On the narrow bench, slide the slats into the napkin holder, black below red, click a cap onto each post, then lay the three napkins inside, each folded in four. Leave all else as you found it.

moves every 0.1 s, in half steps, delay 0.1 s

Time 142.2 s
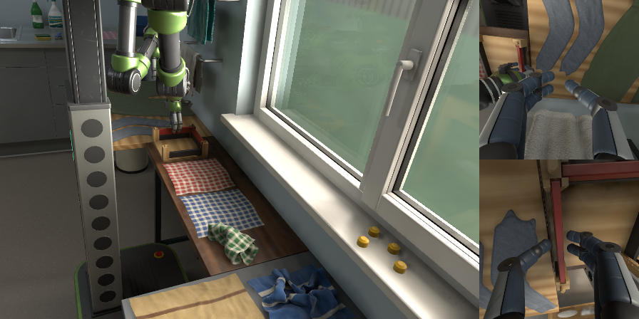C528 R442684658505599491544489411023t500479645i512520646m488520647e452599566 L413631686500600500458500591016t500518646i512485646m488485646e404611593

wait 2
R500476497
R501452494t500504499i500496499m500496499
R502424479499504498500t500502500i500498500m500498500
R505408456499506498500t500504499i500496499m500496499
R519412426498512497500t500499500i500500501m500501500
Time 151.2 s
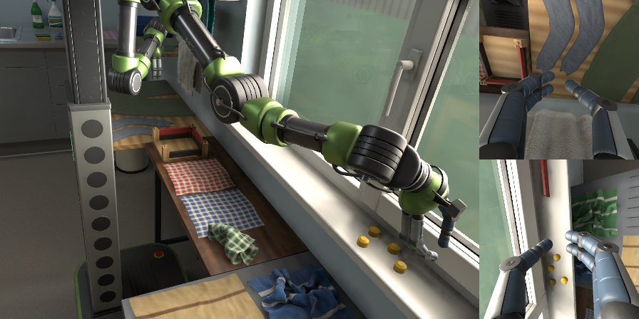C528 R601604385544589487416536460020t500481645i512518646m488518647e507566452 L414631685500600500458500591016t500518646i512485646m488485646e404611593

B517466499
B520457498
B521455498
B519459498
B514470499
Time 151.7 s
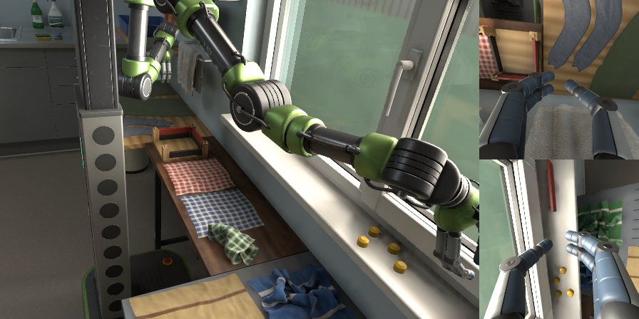C528 R615604372544589487415536460020t500481645i512518646m488518647e521566439 L429631673500600500459500591016t500518646i512485646m488485646e418611581

B507486500
B502497500
hold
B500500500
B501498500
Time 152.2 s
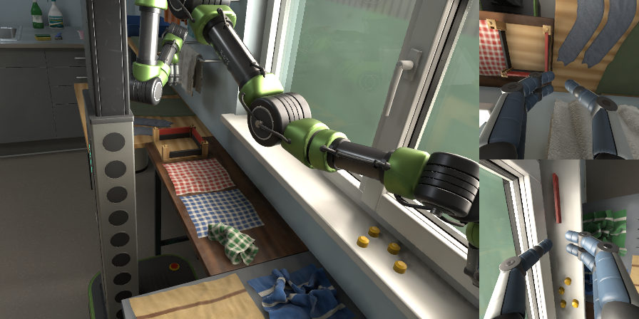C528 R620603366544589486416536460020t500481645i512518646m488518647e527568434 L435631668500600500459500591016t500517646i512485646m488485646e426611576

B502495500
B503494500
B503494500
B503494500
B503493500
